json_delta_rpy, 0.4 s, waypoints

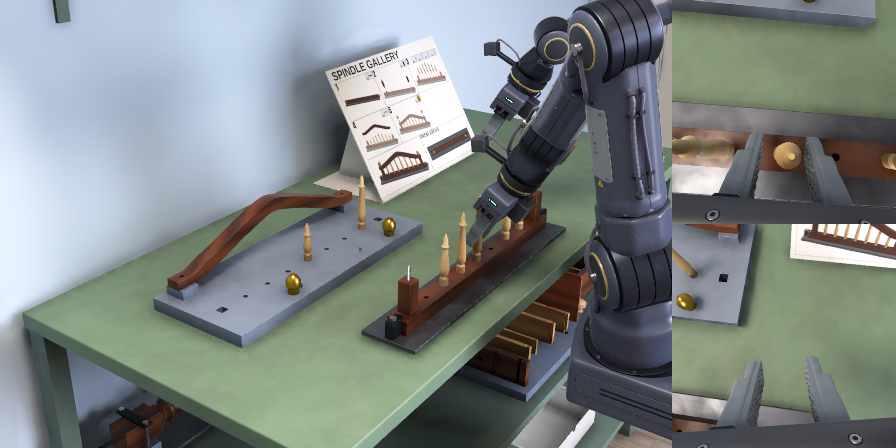R 471 -110 189, 49 10 -87, 21 -98 0, 33. L 371 94 87, 50 0 -87, 0 -100 0, 33. Base. Camera -262 1312 725, 56 -72 -42, -79 -61 -1

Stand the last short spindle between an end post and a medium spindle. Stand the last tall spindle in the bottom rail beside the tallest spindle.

{"right": {"position": {"x": 27.3, "y": 33.8, "z": -5.6}, "rotation": {"roll": 0.0, "pitch": 0.1, "yaw": -2.2}, "grip": 0.32}, "left": {"position": {"x": 1.2, "y": 0.6, "z": 55.7}}, "base": {"forward": -0.2, "left": -0.1, "turn_left": 0.0}}
